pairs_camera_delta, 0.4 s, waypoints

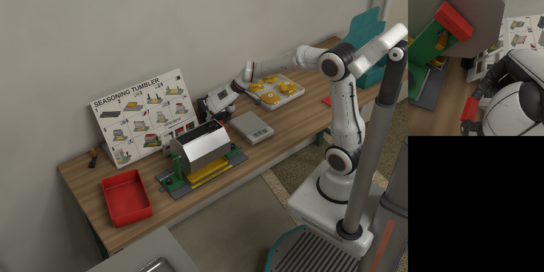R 64 -61 1789, -3 55 84, -94 27 -21, 23, tips 21 36 176, 23 98 178, 9 64 89, -14 60 80, -31 59 73. Base. Camera 1218, -7 -75 -66

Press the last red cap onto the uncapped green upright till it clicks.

position x=-32 y=-54 z=-68 rotation rx=-12.0 ry=+14.2 rz=+0.6 grip=-15 thumb thumb_x=+4 thumb_y=+29 thumb_z=-9 index index_x=+3 index_y=-28 index_z=-9 middle middle_x=+0 middle_y=+0 middle_z=+0 ring ring_x=-1 ring_y=+2 ring_z=-1 little little_x=+0 little_y=+0 little_z=+0
